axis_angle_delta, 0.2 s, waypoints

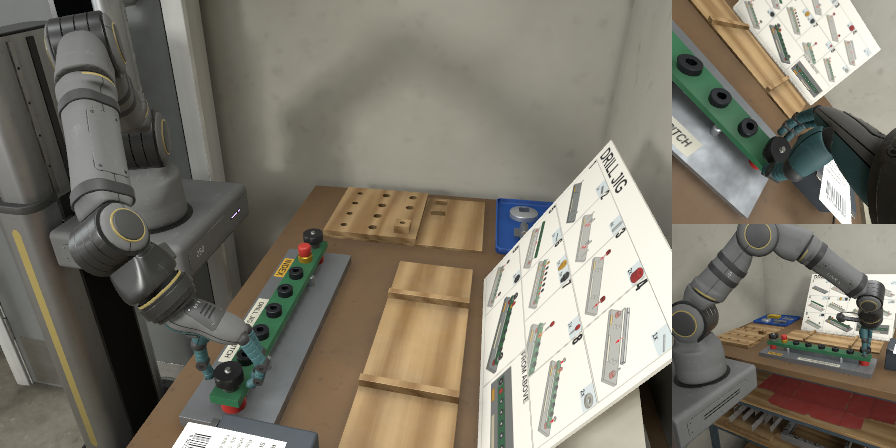R 399 -367 70, 0 0 -100, 100 7 0, 43, tips 12 11 104, 20 67 105, 6 67 105. Base. Camera 666 -793 534, -25 84 -48, 96 26 -4

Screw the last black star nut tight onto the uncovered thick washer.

position: -0.2 0.0 0.0; rotation: 0.00 0.00 1.00 28.0; gripper: 4.4; thumb: 0.0 0.0 0.0; index: 0.0 0.1 0.0; middle: 0.0 0.0 0.0
base: 0.0 0.0 0.0
